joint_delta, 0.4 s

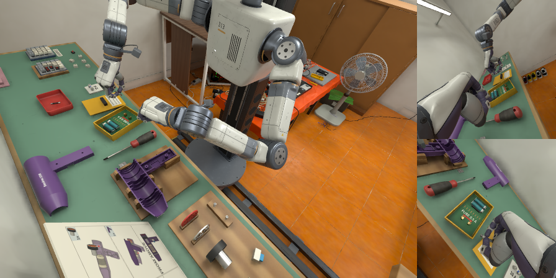R joints 99 51 -107 111 75 -62 46, 520 -182 883, -23 -7 -97, 92 32 -24, 0, tips 18 37 106, 19 53 108, 7 45 64, -10 42 57, -21 42 52. L joints 33 28 -22 107 86 -71 -37, 517 58 933, 12 -48 -87, -20 84 -50, 0, tips 21 -44 81, 18 -48 124, 6 -44 74, -10 -41 66, -22 -39 60. Torso joints 629. Base. Camera 757 511 1399, -53 -43 -73, -73 66 14

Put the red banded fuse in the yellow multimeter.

R449370499435471475625500t500504498i501496497m500500500r500500500l500500500 L497499499501498502498500t500500500i500500500m500501500r500501501l500500501 T503 B500500500
